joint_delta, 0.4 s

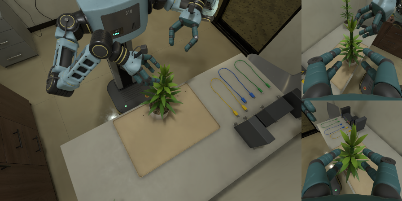R joints 71 35 -38 116 -103 85 -79, 486 -33 392, 44 63 -64, 84 -55 3, 50, tips 18 -33 131, 19 33 131, -19 32 131, -19 -32 131. L joints 62 54 -21 127 -85 82 -80, 429 118 425, 45 -68 -58, -83 -56 0, 50, tips 19 33 131, 19 -33 131, -19 -33 131, -19 32 131. Torso joints 696. Base. Camera 777 -221 908, -36 22 -91, 50 87 1

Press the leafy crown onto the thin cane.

R549546573512600568509501t500500500i500501500m500500500r500500500 L500500500499500500500501i500500501m500500500r500500500 B500500500
